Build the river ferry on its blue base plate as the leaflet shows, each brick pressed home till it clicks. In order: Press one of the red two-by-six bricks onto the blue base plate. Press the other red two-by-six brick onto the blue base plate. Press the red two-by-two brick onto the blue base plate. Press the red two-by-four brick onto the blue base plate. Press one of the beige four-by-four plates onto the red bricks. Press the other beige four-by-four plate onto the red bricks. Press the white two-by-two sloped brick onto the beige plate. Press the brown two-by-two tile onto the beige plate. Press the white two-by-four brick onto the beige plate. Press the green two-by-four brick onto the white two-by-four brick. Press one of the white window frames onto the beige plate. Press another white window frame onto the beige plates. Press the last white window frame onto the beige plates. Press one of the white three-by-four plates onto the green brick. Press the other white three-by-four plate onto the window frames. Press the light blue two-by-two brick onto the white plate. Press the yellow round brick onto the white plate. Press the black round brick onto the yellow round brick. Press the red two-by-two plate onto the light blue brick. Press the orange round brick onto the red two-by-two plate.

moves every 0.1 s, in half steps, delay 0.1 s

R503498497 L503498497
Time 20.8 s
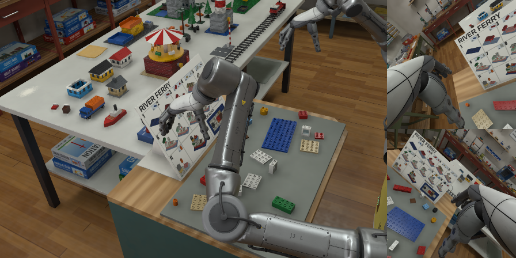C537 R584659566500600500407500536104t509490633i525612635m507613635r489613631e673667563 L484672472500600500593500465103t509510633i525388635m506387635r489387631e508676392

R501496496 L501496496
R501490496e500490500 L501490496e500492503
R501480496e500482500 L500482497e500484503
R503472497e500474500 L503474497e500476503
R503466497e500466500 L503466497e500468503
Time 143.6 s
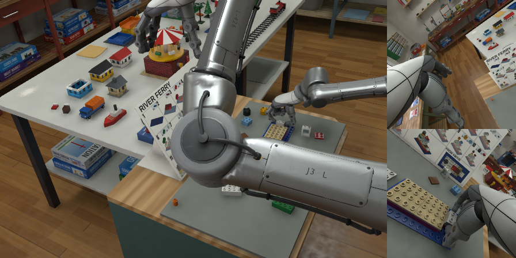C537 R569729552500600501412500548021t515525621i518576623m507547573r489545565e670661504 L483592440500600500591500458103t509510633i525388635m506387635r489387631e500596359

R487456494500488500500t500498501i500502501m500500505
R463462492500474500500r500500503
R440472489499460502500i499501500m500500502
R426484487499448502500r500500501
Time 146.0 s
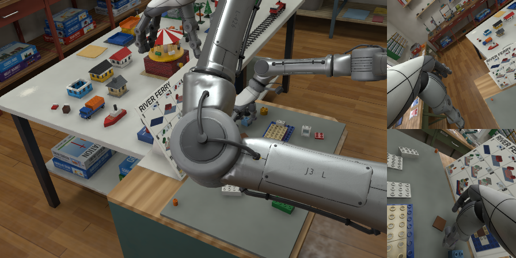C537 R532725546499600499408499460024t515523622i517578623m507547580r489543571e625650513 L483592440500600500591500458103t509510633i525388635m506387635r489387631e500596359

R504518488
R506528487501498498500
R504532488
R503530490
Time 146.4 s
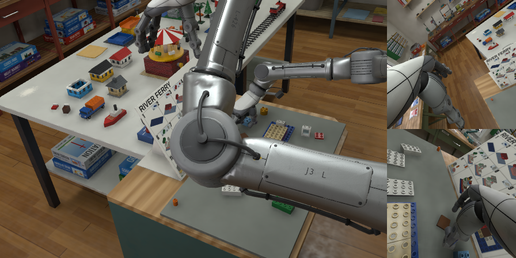C537 R533730545500600500409500460024t515523622i517578623m507547580r489543571e625651512 L483592440500600500591500458103t509510633i525388635m506387635r489387631e500596359

R502524491
R502516494
R502510497
R501506498
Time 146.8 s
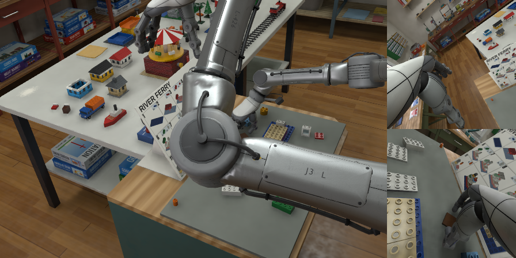C537 R533736544500600500409500459024t515523622i517578623m507547580r489543571e623654510 L483592440500600500591500458103t509510633i525388635m506387635r489387631e500596359

R500504497
R501502496
hold
hold
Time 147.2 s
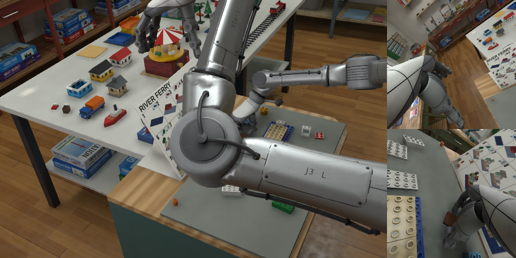C537 R533737544500600500409500459024t515523622i517578623m507547580r489543571e621655509 L483592440500600500591500458103t509510633i525388635m506387635r489387631e500596359

Rt500502500i500499501
Rt501506500i501495501
Rt502509500i501492501
Rt502511500i501490500
Rt501505500i501494500
Rt500501499i500498499
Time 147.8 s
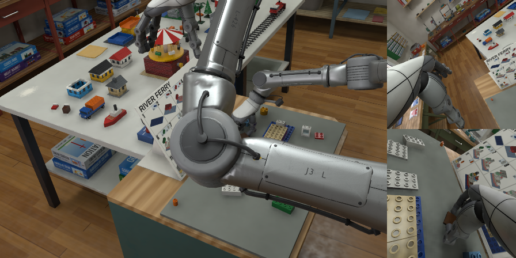C537 R533737544500600500409500459013t516530623i518572624m507547580r489543571e621655509 L483592440500600500591500458103t509510633i525388635m506387635r489387631e500596359

Rt500504498i500496497m500500498r500500499
Rt500505498i500495497m500500496r500500497
Rt501506498i501495498
Rt501507498m500500497r500500497
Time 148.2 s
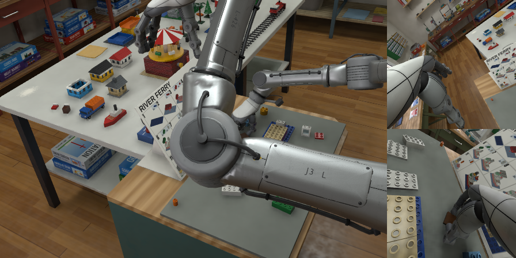C537 R533737544500600500409500459013t516530622i518571623m507547577r489544569e621655509 L483592440500600500591500458103t509510633i525388635m506387635r489387631e500596359

Rt501507498i501494498m500500497r500500497
Rt501507498m500500497r500500497
hold
R501494496t501507498m500500497r500501497
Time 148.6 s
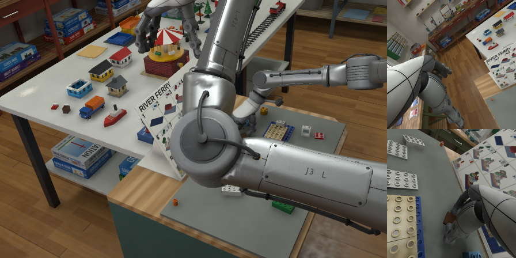C537 R533737544500600500409500459013t516530622i518571623m507547573r489544565e621655509 L483592440500600500591500458103t509510633i525388635m506387635r489387631e500596359

R502486497
R504474498t501507498m500500497r500501497
R512464497500508500500
R525458497498520499500t501507498m500501498r500501498
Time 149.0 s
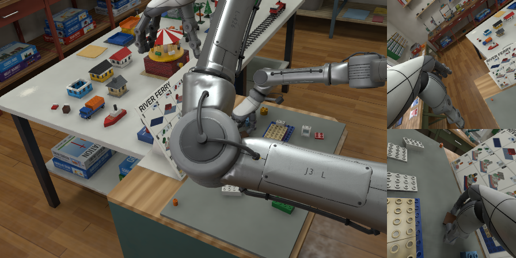C537 R533734544500600500408500460013t516530622i518571623m507547570r489545562e623654510 L483592440500600500591500458103t509510633i525388635m506387635r489387631e500596359

R542458498498532496500
R554460499497544498500
R565466498497552498500t501507498m500501499r500501499
R571470497495556496500
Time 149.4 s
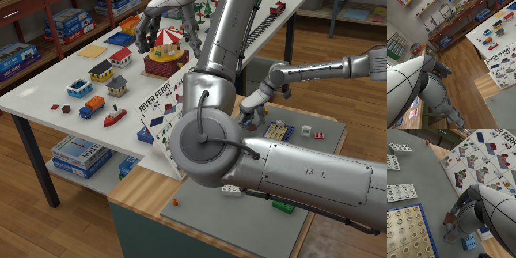C537 R542726544502600498401502485013t516530622i518571623m507548569r489546561e639651514 L483592440500600500591500458103t509510633i525388635m506387635r489387631e500596359

R571476497492558497500
R570484499493560499500
R567492499494556498500
R561498500496548499500
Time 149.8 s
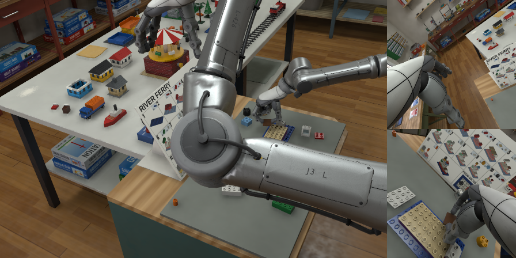C537 R557722544502600492404504526013t516530622i518571623m507549568r489546560e659648514 L483592440500600500591500458103t509510633i525388635m506387635r489387631e500596359

R546506500496536499500
R528514499498524499500
R516518500498512499500
R505518497
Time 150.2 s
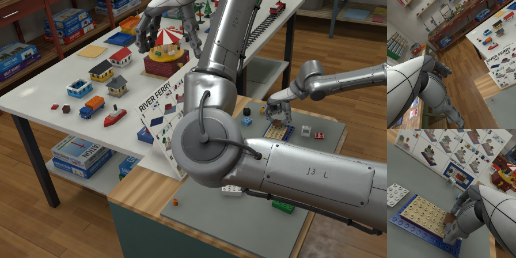C537 R565724544501599489412506547013t516530622i518571623m507549568r489546560e669652510 L483592440500600500591500458103t509510633i525388635m506387635r489387631e500596359

hold
hold
R502498497
hold
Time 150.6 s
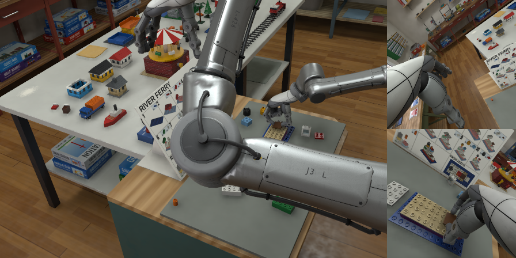C537 R565726544501599489412506548013t516530622i518571623m507549568r489546560e669653509 L483592440500600500591500458103t509510633i525388635m506387635r489387631e500596359

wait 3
R500498497
hold
hold
R501496498
hold
R500498500
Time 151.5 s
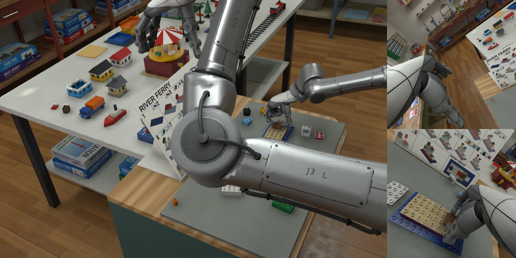C537 R565726544501599489412506548013t516530622i518571623m507549568r489546560e668654509 L483592440500600500591500458103t509510633i525388635m506387635r489387631e500596359

R503504502497502500500
R503506505496504502500
R505504507
R505502504
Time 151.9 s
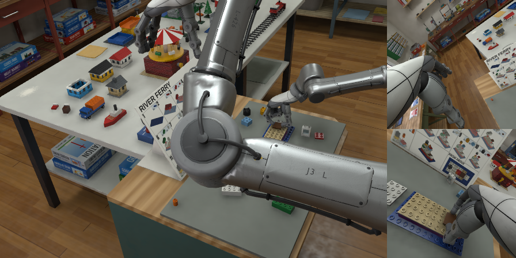C537 R565727545500599487413506549013t516530622i518571623m507549568r489546560e668654509 L483592440500600500591500458103t509510633i525388635m506387635r489387631e500596359

R504502501
R504502498
R507502495502500501500
R508502493503500505500
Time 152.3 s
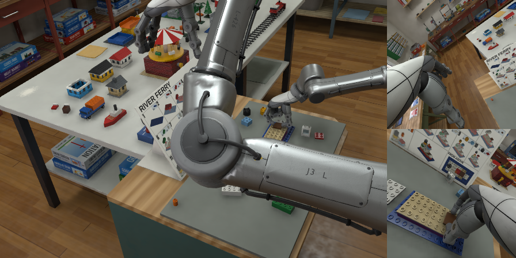C537 R566728546500599487413506549013t516530622i518571623m507549568r489546560e668654509 L483592440500600500591500458103t509510633i525388635m506387635r489387631e500596359

R505504494505500509500
R502506494505500509500
R502510494503500505500
Rt500503499i500497499
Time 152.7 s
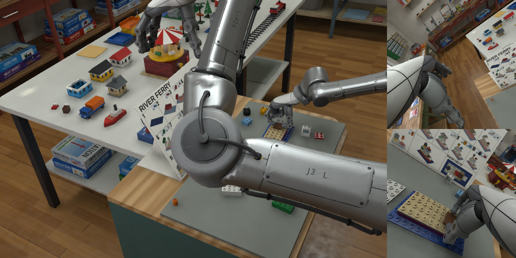C537 R566728546494599491413499549013t516530622i518571623m507549568r489546560e671656507 L483592440500600500591500458103t509510633i525388635m506387635r489387631e500596359

R499502494t500500501i500499500
R499498494500500500500t500499500i500501500
hold
R499494494503498500500t500498500i500502500
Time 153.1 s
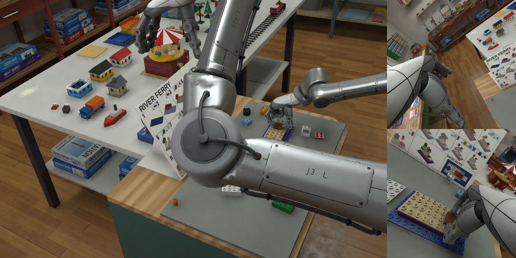C537 R566729546494599491413499549014t516530622i518572623m507549568r489546560e671657506 L483592440500600500591500458103t509510633i525388635m506387635r489387631e500596359

R499488494508498496500i500502500
R499486494512496491500i500497500m500498512r500497511
R499488494513496490500i500496500
R500490497511498493500i500496500
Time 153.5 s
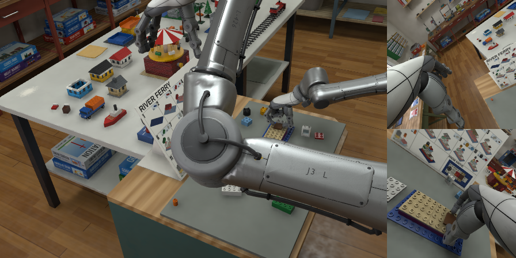C537 R566727545498600497412500547015t516528622i518572623m507547574r489544566e671657506 L483592440500600500591500458103t509510633i525388635m506387635r489387631e500596359

R502496501t500502500i500499500
R505498504t500505499i500497498m500501499r500500499
R505500504t500502500i500498500m500501501r500500501
R505502504i500501500
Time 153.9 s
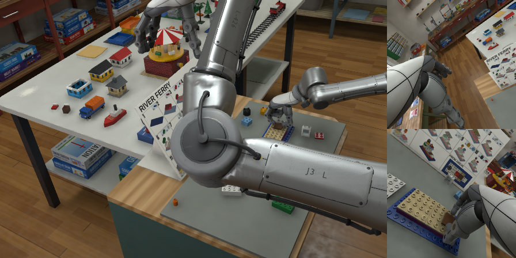C537 R566727546500600500412500547011t517531622i518569623m507547579r489543570e671657506 L483592440500600500591500458103t509510633i525388635m506387635r489387631e500596359

R503508500t500501500i500498500m500500501r500501500
R502512497t500500501i500499501r500501500
R504514495i500501500r500499500
R505520497t500503500i500499500m500500499r500499499
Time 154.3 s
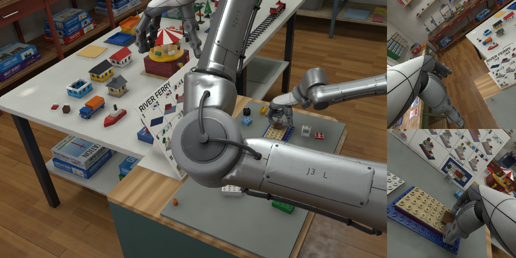C537 R567728547500600500412500547011t516530622i518568623m507547580r489544571e670657506 L483592440500600500591500458103t509510633i525388635m506387635r489387631e500596359

R507522498t501506498i501496499m500500496r500500497
R505514497t500506499m500500497
R502500497500500497500t500503500i499501502m500500501r500500501
R500492497t500505499i499500501m499500500r500500499
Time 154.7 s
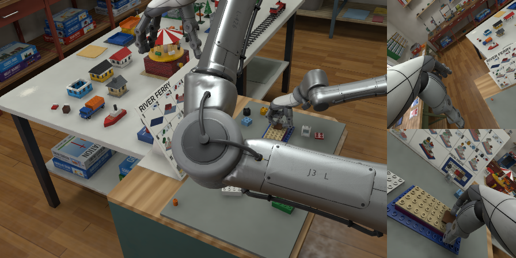C537 R567729547499600500412499547009t516531622i519566621m507547577r489544568e670658505 L483592440500600500591500458103t509510633i525388635m506387635r489387631e501596359

R500492497m500500497r500500497
R500494497i500500501r500500497
Rt499498501i499504502m500500502r500500503
Rt499497501m500500505r500500505
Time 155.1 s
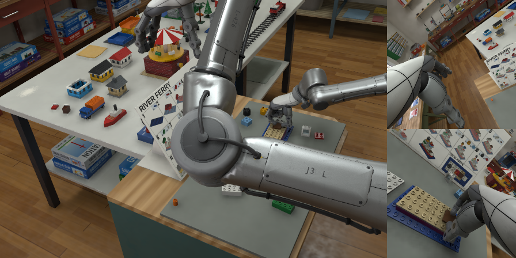C537 R567728547500600500412500547007t517534621i518567622m507547575r489544567e671658506 L483592440500600500591500458103t509510633i525388635m506387635r489387631e501596359

hold
Rt500501500i500499500
R499500502t500504499i500497499r500500499
R496502505t501507498i501494498m500500497r500500497
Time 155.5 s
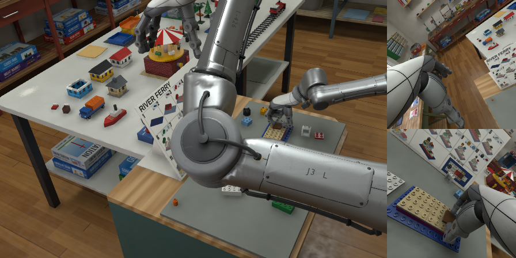C537 R566728547500600500412500547010t517532622i518570623m507547580r489544571e670657506 L483592440500600500591500458103t509510633i525388635m506387635r489387631e500596359

R500510503i501495498
R504516501m500500496r500500497
R507520498t500506499i500498500m500500497r500500497
R507522498t500506499
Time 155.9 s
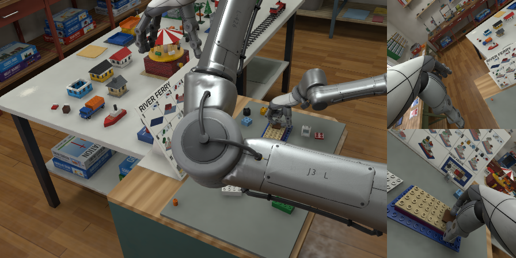C537 R566729548500600500412499547006t517533622i519565620m507547576r489544568e669658506 L483592440500600500591500458103t509510633i525388635m506387635r489387631e500596359

R502504497t500504500i499501503m500500499r500500499
R498490499t500500501i499505504m500500502r500500503
R496488499t500497501i499507504m500501504r500500505
Rt500497500i499507503
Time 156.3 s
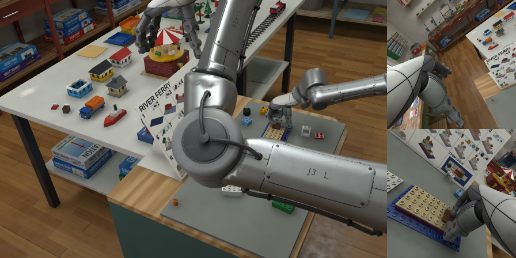C537 R566728548500600500412500547006t517534622i519565622m507547575r489544568e670658506 L483592440500600500591500458103t509510633i525388635m506387635r489387631e501596359

Rt500497500i499505502m500500502
Rt500499500i499504501m500500502
Ri499503501
hold
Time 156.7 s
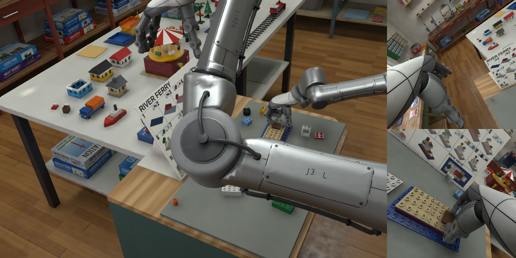C537 R566728548500600500412500547012t516531622i518572624m507547579r489544571e670657506 L483592440500600500591500458103t509510633i525388635m506387635r489387631e500596359

R498496499t501504500i501495500
R494494501t501505500i501494500
R493494502i501494500
Rt500503499i500497498
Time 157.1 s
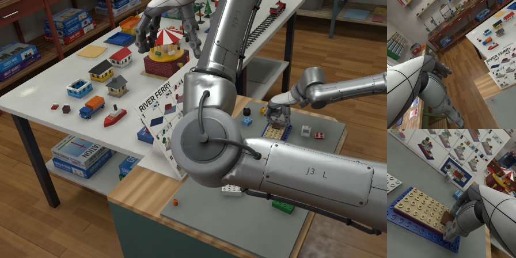C537 R565727548500600500412500547006t517535622i518567624m507547580r489544571e669657506 L483592440500600500591500458103t509510633i525388635m506387635r489387631e500596359

R500498497t500501500i500498500
R502502497
R502506497
R502510497
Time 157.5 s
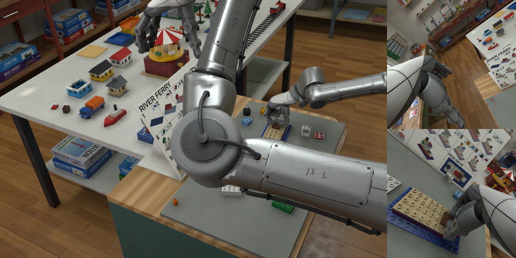C537 R565728548500600500412500547004t517536622i519565624m507547580r489544571e668657507 L483592440500600500591500458103t509510633i525388635m506387635r489387631e500596359

R505516497
R508520496i500501500
R509524495
R509526495
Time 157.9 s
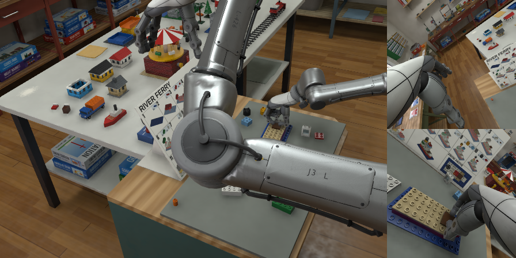C537 R565728548499600501412499547003t517537621i519565622m507547580r489544571e668658506 L483592439500600500591500458103t509510633i525388635m506387635r489387631e500596359

R508526496t500501500i500500501
R508526496t500503500i500497500m500500498r500500498
Rt500504500i500496500m500500496r500500497
Rt500504501r500500497
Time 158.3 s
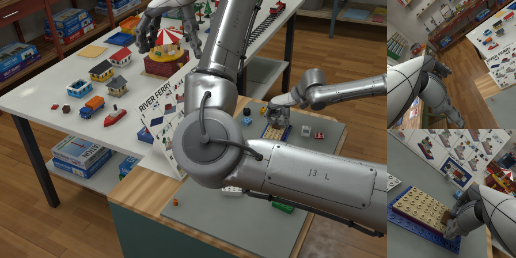C537 R565729548499600501412499547001t518538620i519563620m507548579r489544570e668658506 L483592439500600500591500458103t509510633i525388635m506387635r489387631e501596359

Rt500503501m500500497r500500497
R502516497m500500497r500500497
R500506497
R497496498t499501501i499502502
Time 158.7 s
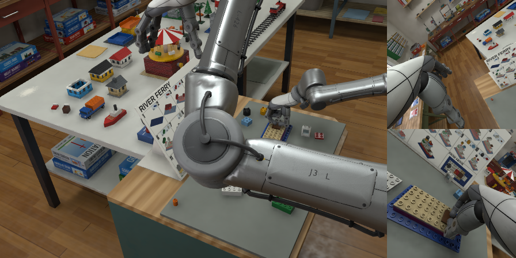C537 R566729548500600500412500547000t518540619i520560620m507548574r489544566e668658506 L483592440500600500591500458103t509510633i525388635m506387635r489387631e501596359

R495488496t499497502i499505503m500500502r500500502
R498486496t499493502i499508503m500498504r500500505
R501488496t499492502i499507502m500499505r500500506
hold
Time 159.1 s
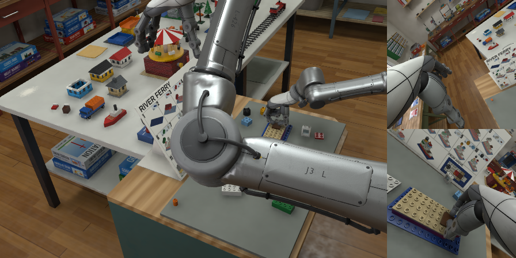C537 R565728548500600500412500547003t517536621i519566623m507546576r489544569e668658507 L483592440500600500591500458103t509510633i525388635m506387635r489387631e501596359

Rm499501503
hold
R498492496
R496484492
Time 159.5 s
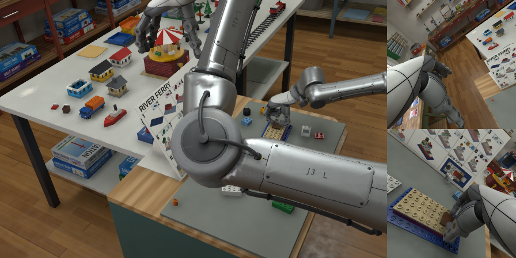C537 R565727548500600500412500547009t517533622i518569623m506547580r489544572e669657507 L483592440500600500591500458103t509510633i525388635m506387635r489387631e500596359

R491476483500498500500t499497500i499504500
R482476465500496500500t499493500i499507500
R468478444500492500500t498490500i498510500
R452482422500490500500t498489500i498510500
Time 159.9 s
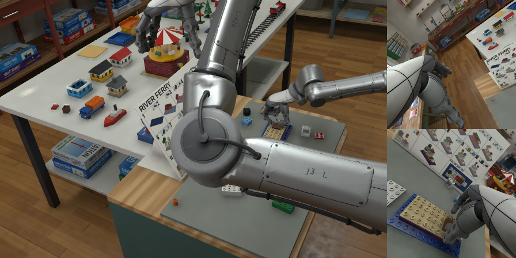C537 R562723544500600500411500545016t516528622i518574623m506547580r489544572e668657507 L483592440500600500591500458103t509510633i525388635m506387635r489387631e500596359

R442484406500488500500t499491501i499508501
R433486394500488500500
R431488390500486500500
R431490387500486500500
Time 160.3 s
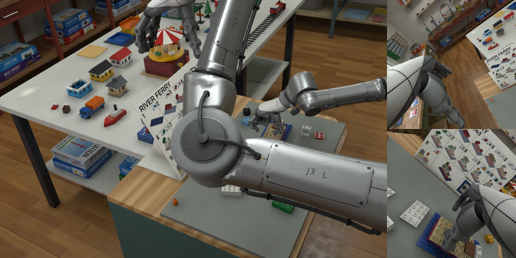C537 R549720524500600500407500538031t514518623i516583624m506547580r489544572e662662505 L483592440500600500591500458103t509510633i525388635m506387635r489387631e500596359

R431494387500486500500
R429496386499486502500e428534479
R429498386499486502500
R431500387500486500500
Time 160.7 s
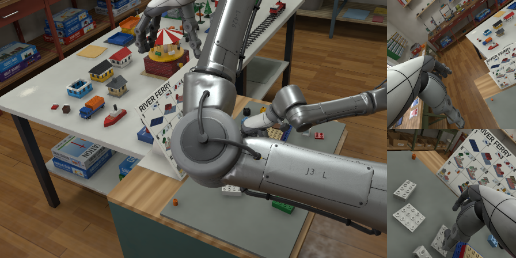C537 R534720501500600501404499528031t514518623i516583624m506547580r489544572e649670500 L483592440500600500591500458103t509510633i525388635m506387635r489387631e501596359

R434502392500486500500
R440506402500486500500
R452508419500490500500
R466508440499492502500
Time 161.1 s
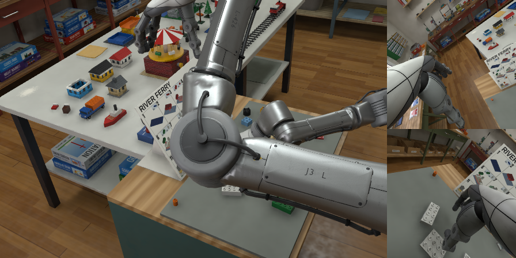C537 R521721480500600501402500519031t514518623i516583624m506547580r489544572e634677493 L483592440500600500591500458103t509510633i525388635m506387635r489387631e501596359

R480508461
R489510476
R494508488500498500500
hold
